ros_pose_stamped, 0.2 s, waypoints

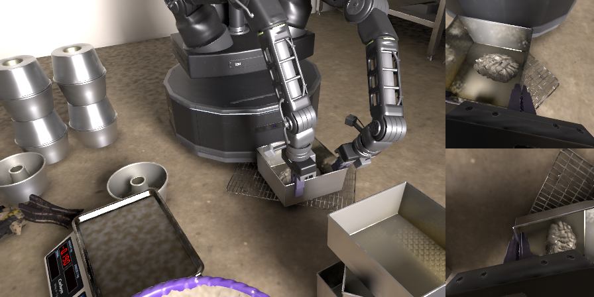R 507 -29 76, -7 9 -99, -100 0 7, 3. L 463 134 84, -56 -6 -83, 0 100 -7, 3. Camera 1202 -458 784, -79 24 -56, 33 94 -6
right_pose: {position: {x: 0.5065, y: -0.0289, z: 0.0756}, orientation: {x: -0.707, y: 0.706, z: 0.055, w: 0.005}}
right_gripper: {position: 0.0028}
left_pose: {position: {x: 0.4633, y: 0.1344, z: 0.0840}, orientation: {x: -0.009, y: -0.956, z: 0.036, w: 0.292}}
left_gripper: {position: 0.0028}

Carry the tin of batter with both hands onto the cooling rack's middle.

right_pose: {position: {x: 0.5048, y: -0.0308, z: 0.0720}, orientation: {x: -0.708, y: 0.704, z: 0.056, w: 0.004}}
right_gripper: {position: 0.0000}
left_pose: {position: {x: 0.4639, y: 0.1337, z: 0.0826}, orientation: {x: -0.003, y: -0.956, z: 0.045, w: 0.291}}
left_gripper: {position: 0.0000}
